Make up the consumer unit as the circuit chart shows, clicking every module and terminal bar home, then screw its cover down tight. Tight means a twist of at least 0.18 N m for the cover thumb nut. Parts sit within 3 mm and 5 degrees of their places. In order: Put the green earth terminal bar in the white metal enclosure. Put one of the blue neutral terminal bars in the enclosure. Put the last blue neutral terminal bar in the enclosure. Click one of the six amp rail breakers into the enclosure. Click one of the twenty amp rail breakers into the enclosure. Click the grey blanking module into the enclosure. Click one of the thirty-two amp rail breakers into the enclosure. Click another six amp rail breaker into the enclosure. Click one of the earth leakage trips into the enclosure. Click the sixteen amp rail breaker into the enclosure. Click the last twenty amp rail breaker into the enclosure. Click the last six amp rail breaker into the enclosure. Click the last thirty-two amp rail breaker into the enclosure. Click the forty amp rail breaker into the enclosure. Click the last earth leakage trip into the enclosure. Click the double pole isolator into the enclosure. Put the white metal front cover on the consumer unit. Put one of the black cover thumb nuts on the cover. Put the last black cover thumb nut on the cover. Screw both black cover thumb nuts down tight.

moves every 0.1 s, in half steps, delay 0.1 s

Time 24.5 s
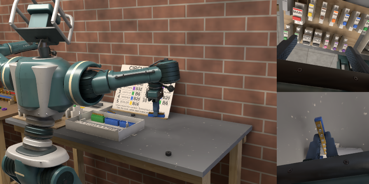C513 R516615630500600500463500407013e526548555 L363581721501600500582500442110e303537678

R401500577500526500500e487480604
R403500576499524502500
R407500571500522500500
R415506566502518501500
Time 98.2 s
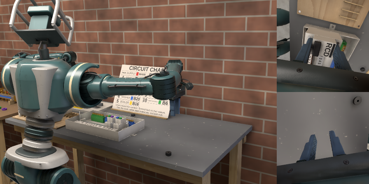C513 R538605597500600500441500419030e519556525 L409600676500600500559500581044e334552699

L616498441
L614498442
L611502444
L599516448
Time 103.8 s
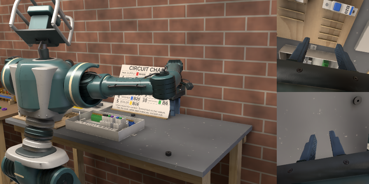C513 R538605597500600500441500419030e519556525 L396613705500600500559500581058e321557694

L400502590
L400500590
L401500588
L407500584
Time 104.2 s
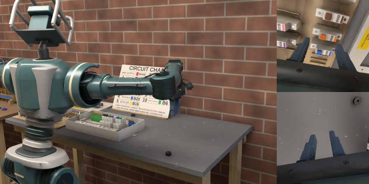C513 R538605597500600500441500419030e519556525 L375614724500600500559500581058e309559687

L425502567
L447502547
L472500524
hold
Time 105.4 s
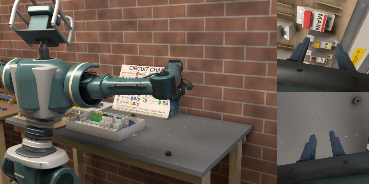C513 R538605597500600500441500419030e519556525 L358619740500600500559500581058e306560685

L500524500500500500477
L500512500
hold
hold
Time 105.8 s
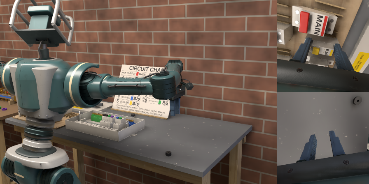C513 R538605597500600500441500419030e519556525 L358625740500600500559500581047e307561685

hold
hold
L500494500
Re498500499 L502464501e500486500
L502428501
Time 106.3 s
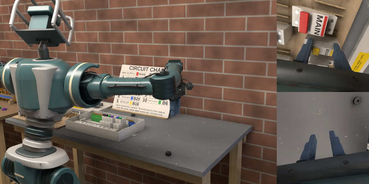C513 R538605597500600500441500419030e519556525 L358625740500600500559500581044e307561685

L503406499
L504404495
L519422481
L540446465
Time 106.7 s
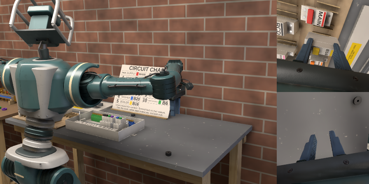C513 R538605597500600500441500419030e519556525 L358610740500600501559499581044e306558685

L566472440
L585488422498500499500
L595498411
L598500409e533486522
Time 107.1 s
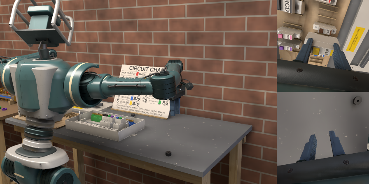C513 R538605597500600500441500419030e519556525 L370600728500600501559500581044e309556687

L598500409
L595500411
L596500409
L598500409
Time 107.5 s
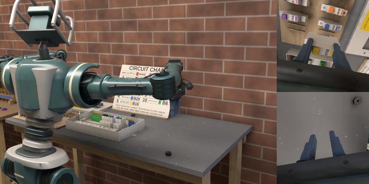C513 R538605597500600500441500419030e519556525 L388600711500600500559500581044e317554692

L598500409e590478534
L596500409
L596498409
L595498411
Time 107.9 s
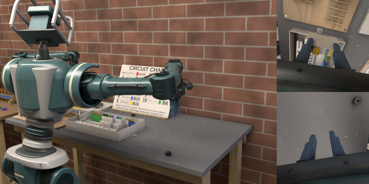C513 R538605597500600500441500419030e519556525 L410600689499600500559500581044e336550699

L595500411
L593502412e620484498
L586514420e610490490
L577532432e598504486
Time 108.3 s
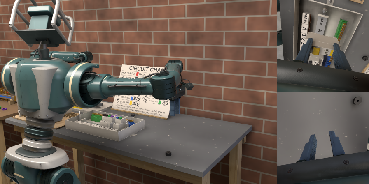C513 R538605597500600500441500419030e519556525 L430600670499600500559501581044e362547701

L564562446
L553580459
L538578471
L526560481501500498500
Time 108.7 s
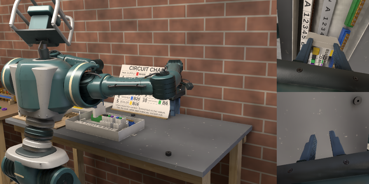C513 R538605597500600500441500419030e519556525 L443609659499600500559501581044e381551698

L513532492
L504510499
hold
L497500501
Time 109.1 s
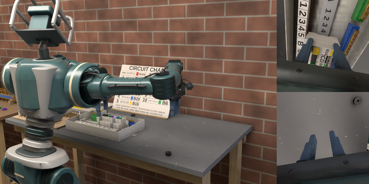C513 R538605597500600500441500419030e519556525 L448619655500600500559500581044e386555697

hold
L503506499
L505512498
L503516497
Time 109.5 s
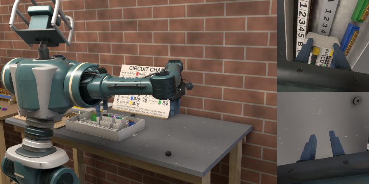C513 R538605597500600500441500419030e519556525 L448620655500600500559500581044e386556697

L503516499
L501518498
L500518500
L500522500
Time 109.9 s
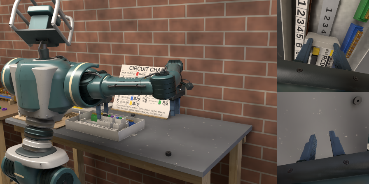C513 R538605597500600500441500419030e519556525 L448624654500600500559500581044e387558696

L499530502
L499536502
L499538502
hold
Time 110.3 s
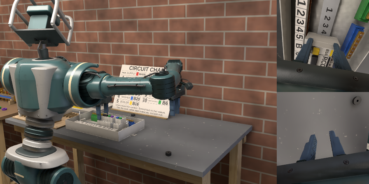C513 R537605597500600500441500419030e519555525 L448624654500600500559500581044e387558696

L499534502
L499518502
L499500502
L499496502
hold
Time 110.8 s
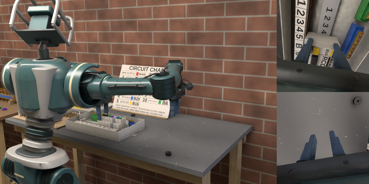C513 R538606597500600500441500419030e519556525 L448624654500600500559500581044e387558696

hold
hold
L500500500500500500500
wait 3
L500500500500500500514
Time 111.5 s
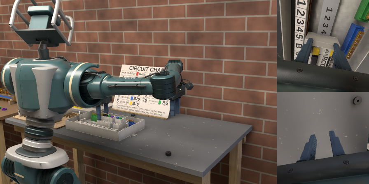C513 R538605597500600500441500419030e519556525 L448624654500600500559500581044e387558696

hold
L499498502
hold
L500500500497500501500
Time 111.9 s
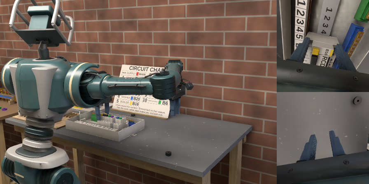C513 R538605597500600500441500419030e519556525 L448624655500600500559500581058e387558696

L500500500
L500498500500500500500
L497480501
L494456504
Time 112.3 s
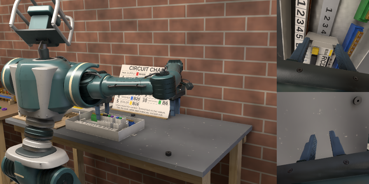C513 R538605597500600500441500419030e519556525 L448623655500600500559500581058e386558697

L483448517
L469456534
L447476555
L427490574
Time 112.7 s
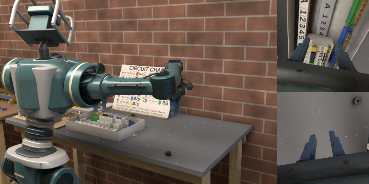C513 R538605597500600500441500419030e519556525 L443614660500600500559500581058e381553698

L417498585
L416500589
L414502588
L411504590
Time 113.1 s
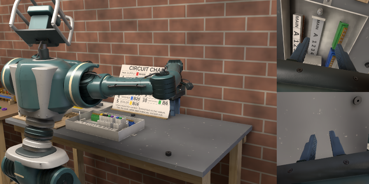C513 R538605597500600500441500419030e519556525 L429613675501600500559500581058e358554702

L411502591e391502485
L414502588e404500479
L414500588
L411502590
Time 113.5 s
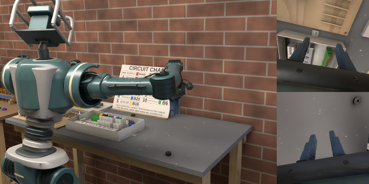C513 R538605597500600500441500419030e519556525 L410613694501600499559500581058e335555700

L414502586
L423502581
L436500567
L451500549501500503500
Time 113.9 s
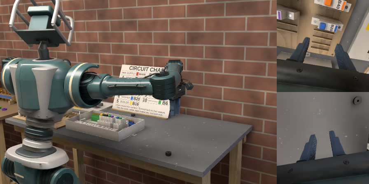C513 R538605597500600500441500419030e519556525 L391614715501600499559500581058e320557694

L474500527
L490500509
L499500502
hold
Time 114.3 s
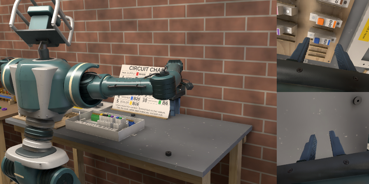C513 R538605597500600500441500419030e519556525 L386614720500600500559500581058e316558692

hold
L499514497
L497530497
L496542499
L498542499
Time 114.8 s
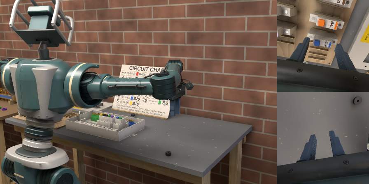C513 R538605597500600500441500419030e519556525 L386618719500600500559500581058e316559692

L500536500e503500499
L502526501501500498477
L500514500
hold
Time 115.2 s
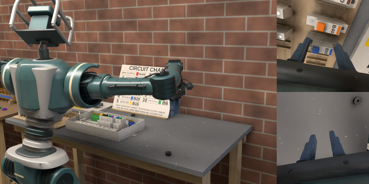C513 R538605597500600500441500419030e519556525 L386625719500600500559500581052e316559692

hold
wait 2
L500498500
L502470501
L502432501
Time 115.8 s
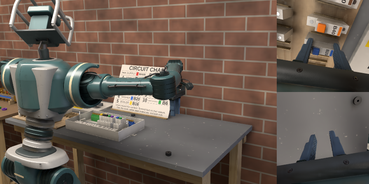C513 R538605597500600500441500419030e519556525 L386625719500600500559500581044e316560692

L502404501
L503398497
L519418481
L539444461
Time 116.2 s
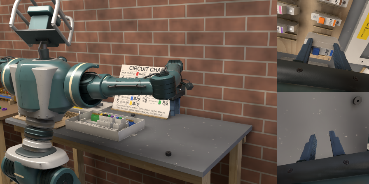C513 R538605597500600500441500419030e519556525 L386610719501600500559500581044e315556691

L562470433
L582488412e555482526
L591498403e570478529
L595498400e583478529
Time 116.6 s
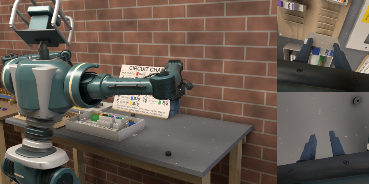C513 R538605597500600500441500419030e519556525 L398600706500600500559500581044e323552695

L593500399e597480526
L593500397e607480521
L592500401e612482514
L590500402e617484505
